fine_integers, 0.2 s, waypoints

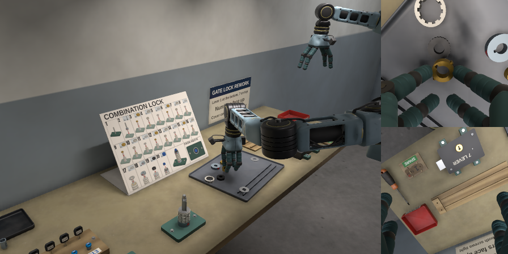R 472 -199 378, 0 0 -100, 44 90 0, 112, tips 19 -66 131, 19 66 131, -19 66 131, -19 -66 131. L 504 306 52, 0 0 -100, 82 -58 0, 20, tips 18 16 131, 19 -20 132, -19 -14 129, -19 10 129. Base. Camera -143 1153 660, 66 -64 -39, -69 -72 2
47158,-19894,37839,-7171,-30561,38,11170,1856,-6586,13115,1857,6571,13121,-1857,6571,13121,-1857,-6571,13121,50448,30592,5225,27869,14477,58,2016,1845,1619,13125,1857,-2016,13156,-1857,-1353,12924,-1857,1009,12890,0,0,0

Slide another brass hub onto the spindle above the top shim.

47131,-19834,37857,-7175,-30567,37,11170,1856,-6583,13116,1857,6567,13122,-1857,6567,13122,-1857,-6567,13122,48973,36976,8563,25104,18883,47,515,1845,1119,12925,1857,-1116,12856,-1857,-1453,12924,-1857,887,12846,5,16,3
